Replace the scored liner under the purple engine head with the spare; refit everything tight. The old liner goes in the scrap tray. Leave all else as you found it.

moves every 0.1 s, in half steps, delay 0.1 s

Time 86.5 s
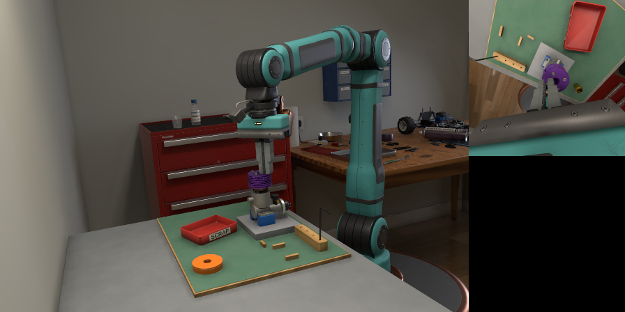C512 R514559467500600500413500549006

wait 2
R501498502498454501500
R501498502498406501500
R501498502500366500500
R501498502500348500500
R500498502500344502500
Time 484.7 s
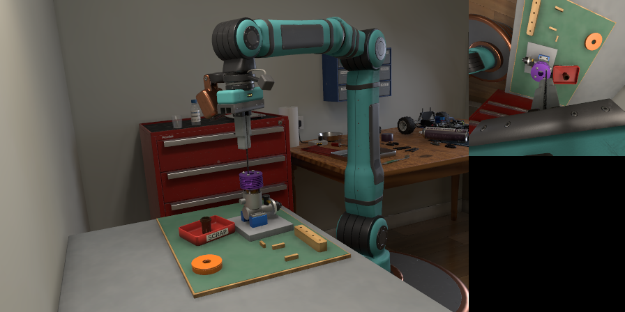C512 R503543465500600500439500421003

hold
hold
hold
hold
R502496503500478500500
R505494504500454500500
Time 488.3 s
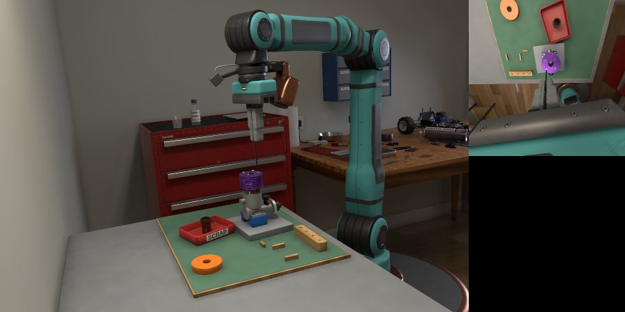C512 R510540467501600500446500584003

hold
R503506502
R503514502
R502518504
R502518504499502502500
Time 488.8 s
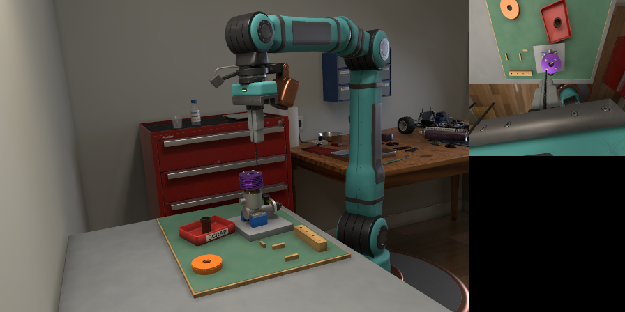C512 R511542467501600500446500584003

R501512503499506502500
R500506500499512502500
R501502498500516500500
R502500497500520500500
R504500498500520500500
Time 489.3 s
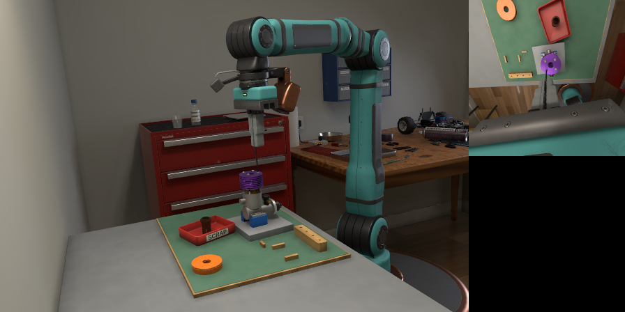C512 R511543467500600500452500588003

R504500500499520502500
R505500503499520502500
R505500504498520499500
R502500505498520499500
R500500504499520497500
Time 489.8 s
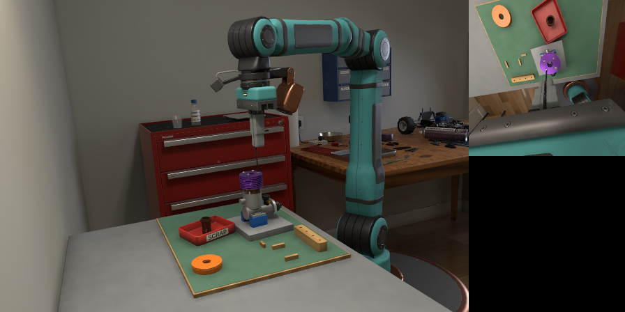C512 R511543467499600500464500593003

R499500504501520498500
R497500501503520499500
R500502500502518501500
R502502499502520501500
R502502499499534502500
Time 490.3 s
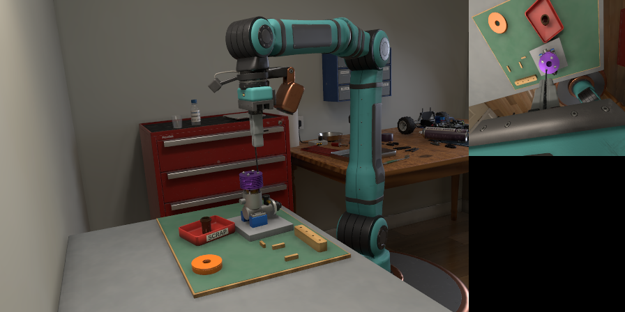C512 R511543467500600500476500597003

R502502499500552502500
R502502498500568500500
R500502498500576500500
R500502498500578500500
R500502498500576500500
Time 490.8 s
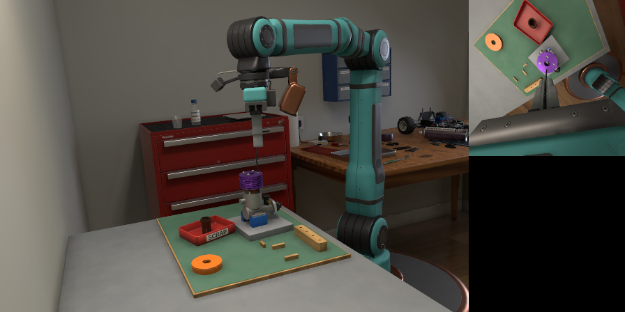C512 R511543466500600500515500599003

R500502500500570500500
R500500500498562500500
R500500500498556501500
R500500500498552501500
R500500500500550500500
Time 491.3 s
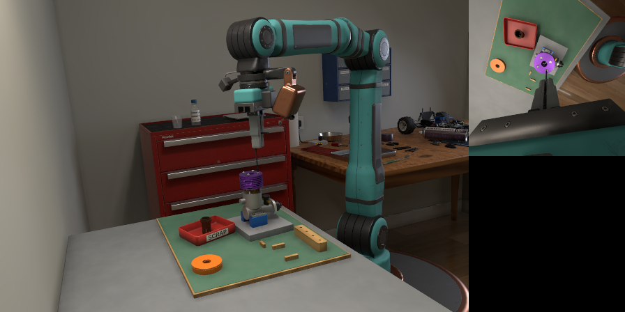C512 R511544466500600500552500585003

R501500502500548500500
R500500503500542500500
R500500503500534500500
R500500503500526497500
R500500503500522497500
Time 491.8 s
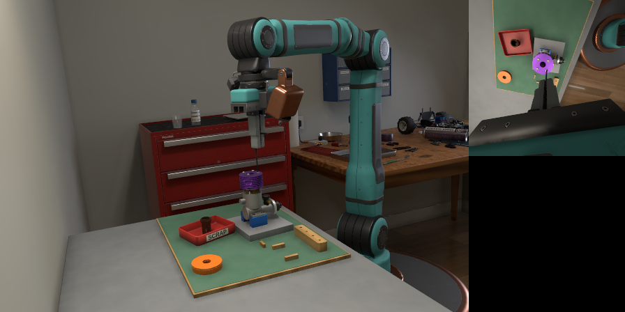C512 R511544465499600500571501571003

R500500503501520499500
R500500503501520499500
R500500503501520499500
R500500503501520499500
R500500503500520500500
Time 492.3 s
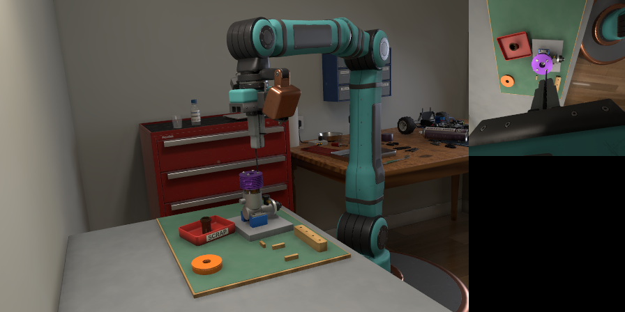C512 R510544465500600500577500563003

R500500503500520500500
R500500503500520500500
R500500503501520498500
R500500503501516498500
hold
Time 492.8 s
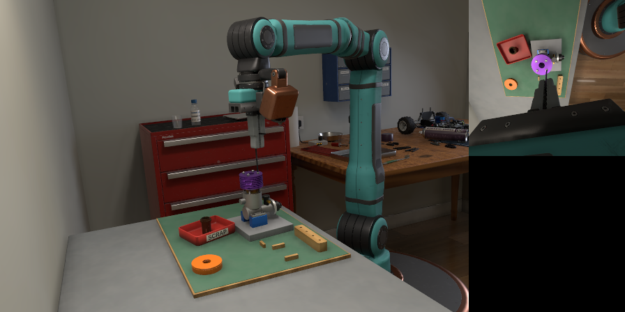C512 R510544465499600500583501555004

hold
hold
hold
R501498506501492498500
R501498506501478498500
R502498504501466498500
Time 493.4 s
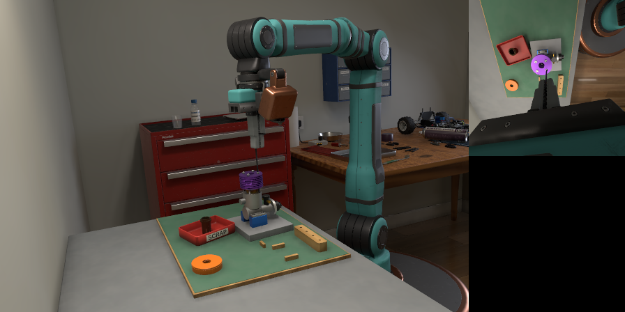C512 R510544465499600500583501556003

R502498504501460498500
R502498504500458500500
R502498504500456500500
R501498504500454500500
R501498504500454500500
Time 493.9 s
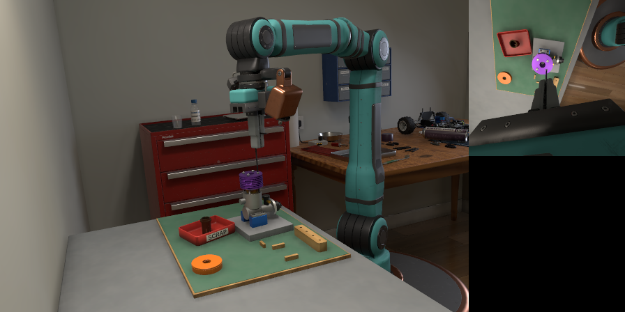C512 R511544466500600500566500575003

R503498503500454500500
R502498503500456500500
R502498503501468502500
hold
R501498502500506500500
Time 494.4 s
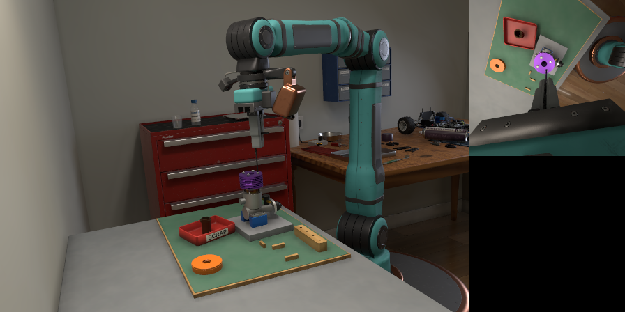C512 R511544466500600500544500590003

hold
hold
hold
hold
R501498502498488501500
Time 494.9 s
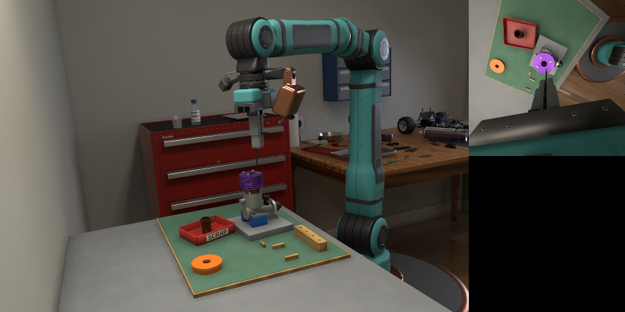C512 R511544466501600500548499588003

R501498502498478501500
R502498504498474501500
R501496502498476501500
R501494502
R501492502
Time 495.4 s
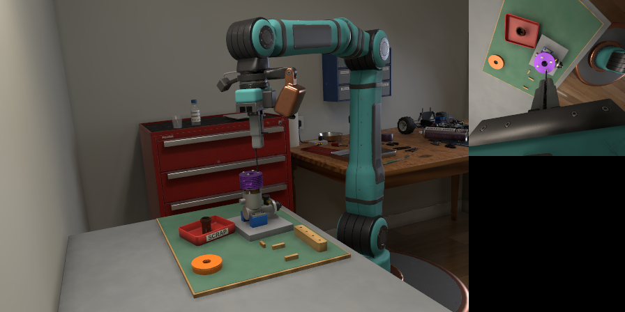C512 R511544466500600500538500592003

R501488502
R501484502
hold
hold
hold
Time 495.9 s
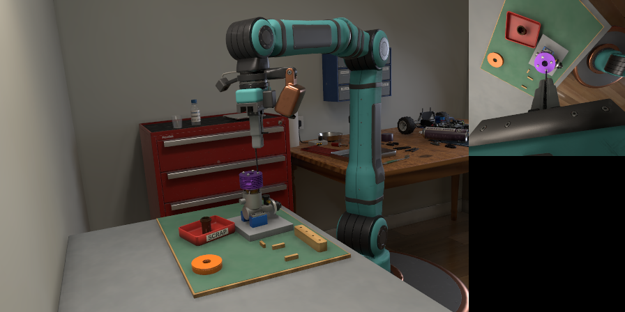C512 R511544466501600500536499593003

R503488501498486501500
R503490501498476501500
R503488501498482501500
R501486502498492501500
R500484500498506501500
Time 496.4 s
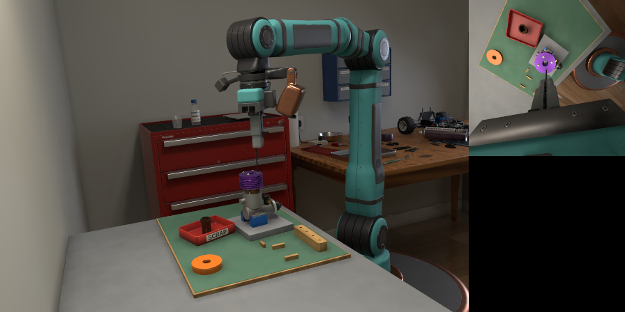C512 R511544466500600501530499596003

R500484500498512501500
hold
hold
hold
hold
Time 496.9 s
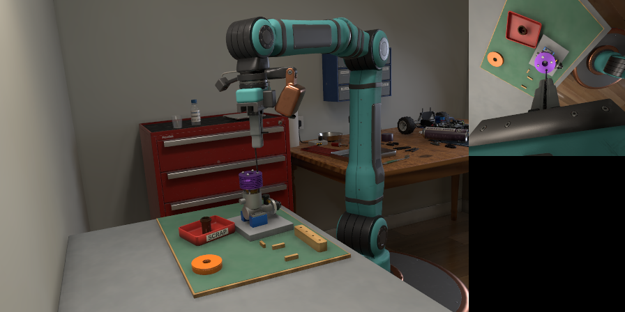C512 R511543466500600500535499594003

hold
R503488501498512501500
R503490501498520501500
R503488501498516501500
R501486502498502501500
R501488502498490501500
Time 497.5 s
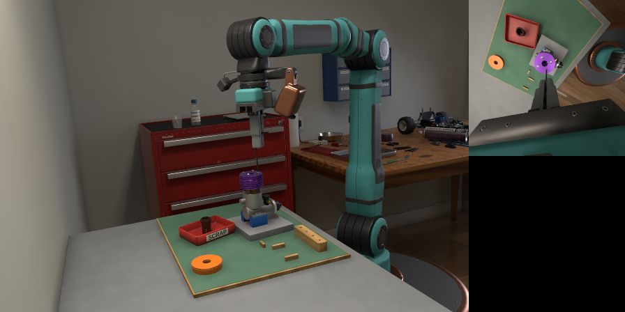C512 R511543466500600500542500591003

R499496503500484500500
hold
hold
hold
hold
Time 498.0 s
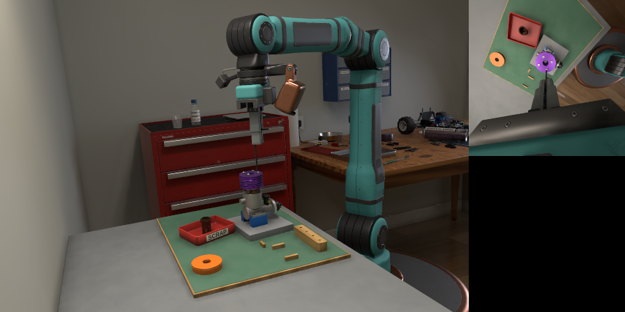C512 R511542466500600500535500593003

hold
R515500488500486500500
R530502472500472500500
R548522450500454500500
R561544434500442500500
R569564424500434500500
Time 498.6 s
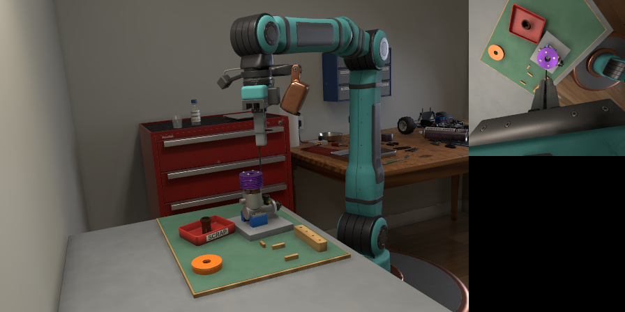C512 R515543462500600500522500598003

R575576420500428500500
R577582419500426500500
R578584418498426498500
R577582419498426498500
R573578423498430500500
